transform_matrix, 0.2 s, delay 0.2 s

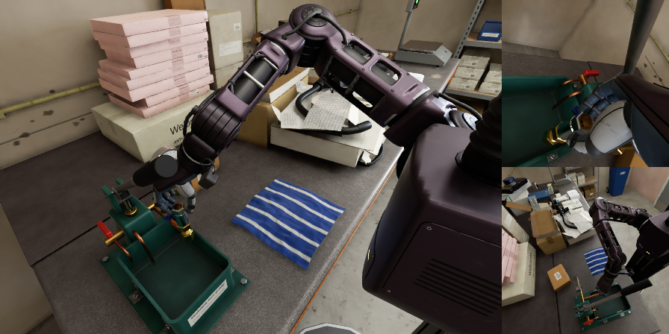R 463 102 211, 0 0 -100, 85 53 0, 27, tips 13 19 104, 18 59 105, 3 59 105, -10 60 102, -23 61 92. Camera 149 293 571, 45 -65 -62, -84 -54 -4
matrix: -0.527 0.850 -0.003 0.463 0.850 0.527 -0.001 0.102 0.001 -0.003 -1.000 0.211; gripper: 0.027; thumb: 0.013 0.019 0.104; index: 0.018 0.059 0.105; middle: 0.003 0.059 0.105; ring: -0.010 0.060 0.102; little: -0.023 0.061 0.092

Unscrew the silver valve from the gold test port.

matrix: -0.035 0.999 -0.004 0.464 0.999 0.035 0.001 0.103 0.001 -0.004 -1.000 0.211; gripper: 0.018; thumb: 0.012 0.021 0.104; index: 0.018 0.054 0.105; middle: 0.003 0.052 0.105; ring: -0.010 0.050 0.102; little: -0.023 0.052 0.092
